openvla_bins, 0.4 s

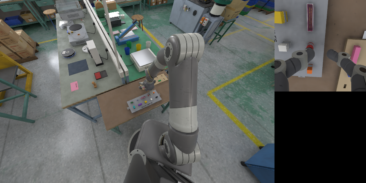R 108 1 943, 1 51 86, -43 -77 47, 23, tips 0 -23 174, 30 125 157, 0 23 178, -30 124 157. Base. Head 20 60. Camera 884, 0 -50 -87

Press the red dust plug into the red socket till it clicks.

128 120 116 128 128 128 51 128 125 129 128 128 128 128 128 128 128 128 128 128 128 128 128 128
